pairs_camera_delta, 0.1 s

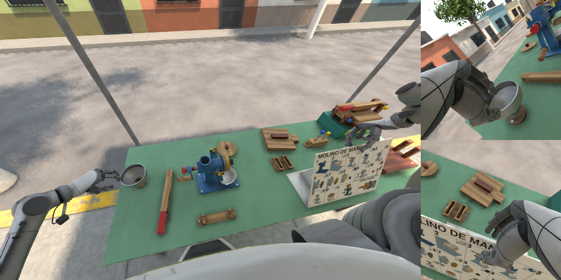R 662 27 638, -24 90 37, -18 -41 89, 35, tips 14 25 134, 26 76 135, 7 76 135, -11 43 71. L -442 195 640, 23 35 91, -50 84 -19, 26, tips 15 -30 134, 26 -72 135, 7 -72 136, -11 -44 71. Base. Head -12 49. Camera 761, 0 -66 -75

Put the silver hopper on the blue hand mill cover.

R: position x=-13 y=-27 z=-12 rotation rx=-0.1 ry=+0.0 rz=+0.0 thumb thumb_x=+0 thumb_y=+0 thumb_z=+0 index index_x=+0 index_y=+0 index_z=+0 middle middle_x=+0 middle_y=+0 middle_z=+0 ring ring_x=+0 ring_y=+0 ring_z=+0 | L: position x=+0 y=+0 z=+0 rotation rx=+0.0 ry=+0.0 rz=-0.1 grip=+1 thumb thumb_x=+0 thumb_y=+0 thumb_z=+0 index index_x=+0 index_y=+0 index_z=+0 middle middle_x=+0 middle_y=+0 middle_z=+0 ring ring_x=+0 ring_y=+1 ring_z=+0 | base forward=+0 left=+0 turn_left=+0.0 | head pan=+0.1 tilt=+0.1
